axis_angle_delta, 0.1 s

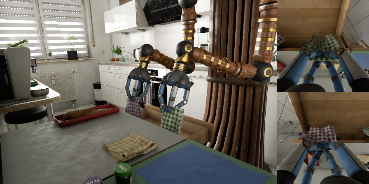R 579 -226 831, 38 0 -92, 66 70 27, 8, tips 0 -14 177, 13 -2 177, -1 13 177, -13 1 177. L 580 49 830, 39 0 -92, -65 71 -27, 9, tips 0 16 177, 14 1 176, -1 -13 176, -13 -1 176. Base. Camera 1173 630 1100, -58 -79 -22, -80 60 -5

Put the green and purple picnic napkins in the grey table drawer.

right position: 0.9 0.0 -0.5; rotation: 0.19 -0.98 0.03 0.6; gripper: 0.0; thumb: 0.0 0.3 -0.2; index: -0.4 0.2 -0.2; middle: 0.1 -0.4 -0.2; ring: 0.4 -0.1 -0.2
left position: 0.9 0.1 -0.4; rotation: -0.49 -0.87 0.02 0.6; gripper: 0.0; thumb: 0.0 -0.2 -0.1; index: -0.3 -0.1 -0.1; middle: 0.1 0.3 -0.1; ring: 0.3 0.1 -0.1
base: 0.0 0.0 0.0
